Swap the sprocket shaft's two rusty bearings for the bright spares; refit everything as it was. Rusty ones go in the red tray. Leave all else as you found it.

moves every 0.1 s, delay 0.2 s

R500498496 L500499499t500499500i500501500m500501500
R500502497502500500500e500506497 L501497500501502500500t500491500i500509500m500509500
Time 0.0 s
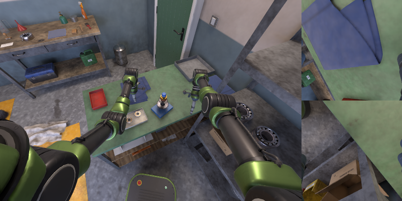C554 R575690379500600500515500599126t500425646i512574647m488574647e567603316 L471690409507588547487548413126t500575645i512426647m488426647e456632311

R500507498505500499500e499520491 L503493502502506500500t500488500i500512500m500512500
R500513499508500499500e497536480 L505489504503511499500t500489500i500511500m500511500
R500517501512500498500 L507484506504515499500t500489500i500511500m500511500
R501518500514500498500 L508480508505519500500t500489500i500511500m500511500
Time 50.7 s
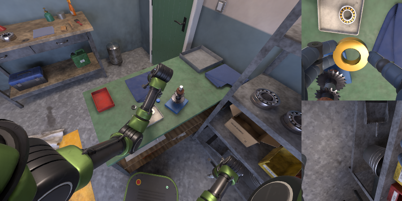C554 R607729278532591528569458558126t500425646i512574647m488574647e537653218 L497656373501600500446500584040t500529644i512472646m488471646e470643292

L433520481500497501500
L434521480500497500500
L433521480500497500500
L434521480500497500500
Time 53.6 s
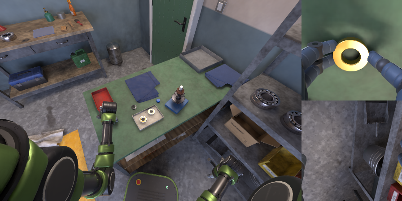C554 R608729278532591528569458558126t500425646i512574647m488574647e538653218 L431700355500600500438500578040t500529644i512472646m488471646e446656256

L500496499t500502500i500498500m500498500
L501488499t500502500i500497500m500496500
L502476499t500503500i500496500m500496500
L506460501t500509500i500490500m500491500
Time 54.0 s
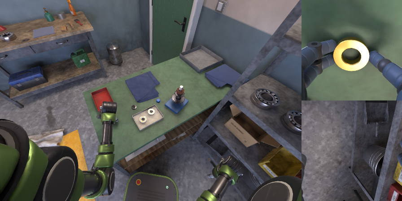C554 R608729278532591528569458558126t500425646i512574647m488574647e538653218 L431699355500600500437500578046t500532645i512470646m488469646e446656256

L513448502
L525443506
L537444509500501500500
L549453513t500501501
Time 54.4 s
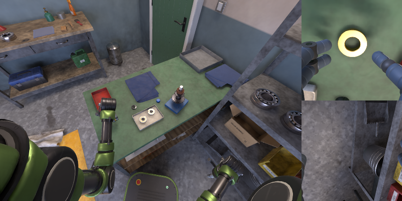C554 R608729278532591528569458558126t500425646i512574647m488574647e538653218 L433687356500600501437499578061t500540645i512462646m488461646e447656260

L557462515
L563470516499501500500i500499501
L565475517500502499500
L567477517500502499500
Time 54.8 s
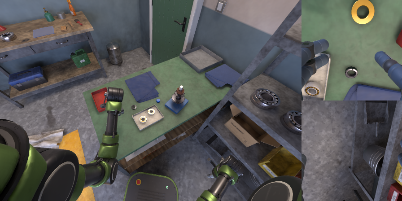C554 R608729278532591528569458558126t500425646i512574647m488574647e538653218 L451671361499600500438499579064t500542646i512460646m488460646e450654270

L567478517500502499500
L567477517
L566477518500502500500
L566477518
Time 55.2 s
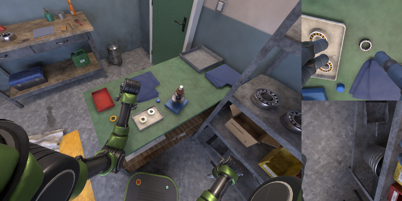C554 R608729278532591528569458558126t500425646i512574647m488574647e538653218 L471665366500600500440500580064t500542646i512460647m488460646e458650282

L566478517500502499500
L566478517
L566478517500502499500
L566477518
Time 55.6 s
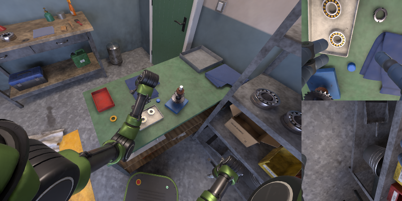C554 R607729278532591528569458558126t500425646i512574647m488574647e537653218 L492658372500600500441500581064t500542646i512460647m488460646e469643292

L566477517500502500500
L566477517
L566477517501502500500
L566477517
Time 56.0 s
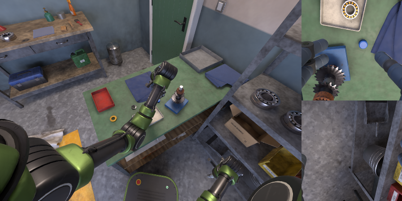C554 R607729278532591528569458558126t500425646i512574647m488574647e537653218 L517650379499600500443500582064t500542646i512460647m488460646e483632301

L566478517501502499500
L564481517
L560487515500502499500
L544499511
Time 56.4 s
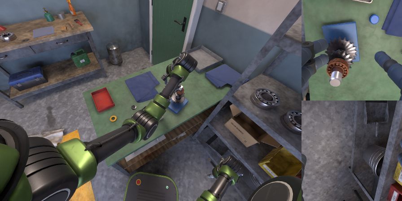C554 R607729278532591528569458558126t500425646i512574647m488574647e537653218 L539643385499600500445499583064t500542646i512460647m488460646e496617308

L526509506
L510512502
hold
hold
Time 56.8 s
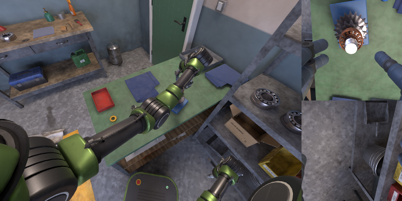C554 R607729278532591528569458558126t500425646i512574647m488574647e537653218 L550644388499600500445500584064t500542646i512460647m488460646e503606311

hold
hold
hold
hold
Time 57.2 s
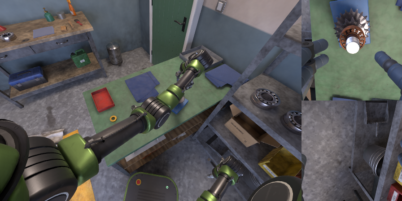C554 R607729278532591528569458558126t500425646i512574647m488574647e537653218 L551645388500600500446500584064t500542646i512460647m488460646e503606311

L498499499
L497499499
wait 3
L498506499
L498513499
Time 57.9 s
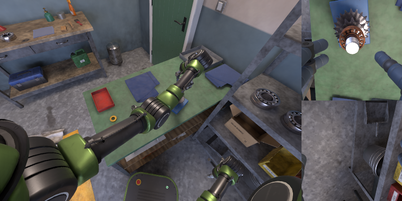C554 R607729278532591528569458558126t500425646i512574647m488574647e537653218 L550645388500600500445500584064t500542646i512460647m488460646e503606311

L498524499
L498531499
L498532499
L499528499
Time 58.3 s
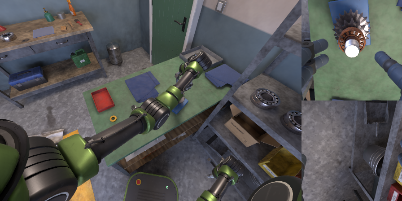C554 R607729278532591528569458558126t500425646i512574647m488574647e537653218 L550650388500600500445500584064t500542646i512460647m488460646e502608310

L499521499
L499516499
L499509499
hold
